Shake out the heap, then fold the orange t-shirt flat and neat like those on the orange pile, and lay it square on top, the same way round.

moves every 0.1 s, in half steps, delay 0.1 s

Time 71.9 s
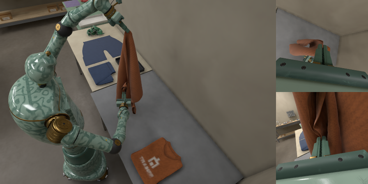C551 R483769466496504600600498504003e474743344 L491642480565576496544458421002e395642483

R528448451488490501500 L480514530479474510500
R528446451488490501500 L480512530479474510500
R528446451491490500500 L481512528479474510500
R528446451491490500500 L481514528480476508500
R528446451489490499500 L481514528480476508500
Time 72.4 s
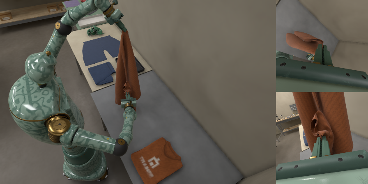C551 R490754453488513598599498512003e482718334 L486646489559580496565449444002e393642487

R525446452489490499500 L479514527479474510500e491500509
R525444452489490499500 L479514527479474510500e491500509
R527442453488490501500 L479514527480476508500
R525436457489490499500 L479516527482476509500
R525430461490490497500 L479520527484474510500
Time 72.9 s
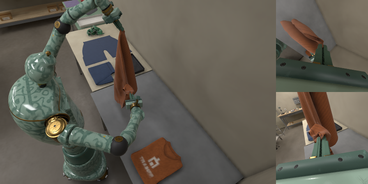C551 R497739440480523595598500521003e482696327 L481651496554584494579447471002e390643492

R522424466490490497500 L480524526486476509500
R520416470490490497500 L478526525491476509500
R519412472490492497500 L477528526491476509500
R519410472490492497500 L475528526491476509500
R518408473492490498500 L476530524490478511500
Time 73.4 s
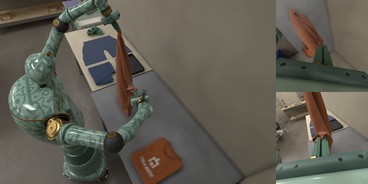C551 R504718430473532591596499529003e478678324 L475658504548588495588452497002e386644498

R518408473492490498500 L476530524490478511500
R520408474491490495500 L478530525491476509500
R518408473491490495500 L478530525493476510500
R518408473492490498500 L476530524493476510500
R518408473492492498500 L476530524491476509500e488514523
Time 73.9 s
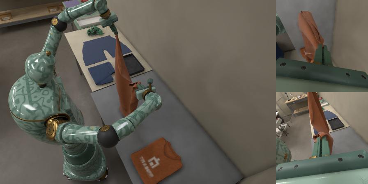C551 R509693423466540585593499537003e474667327 L469667511541591497590461521002e381645502

R518408473491492495500 L476528524491478509500
R517408475491490495500 L476530524490478511500
R516412477492490498500 L477528522491478509500
R516416477494492499500 L481526519492478507500
R511442483496494498500 L486516513495486506500
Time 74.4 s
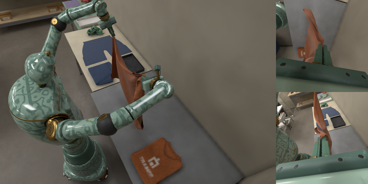C551 R514669415461548579590500544003e474661338 L463675517533594498586471543002e378648508

R503478495 L493506505
L498500499
L499498497500498500500
R498498499
L498498499500500500500
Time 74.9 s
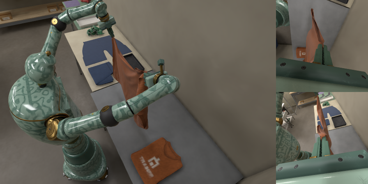C551 R515662413460550577589500547003e475661347 L462678519531595497583475549002e377649509

hold
hold
hold
hold
hold
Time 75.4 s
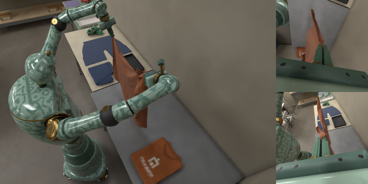C551 R515662413460550577588500547003e475662347 L462678519531595497583475549002e377649509

hold
hold
hold
hold
hold
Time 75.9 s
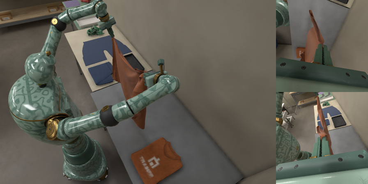C551 R515662413460550577588500547003e475662347 L462678519531595497583475549002e377649509

hold
hold
hold
hold
hold
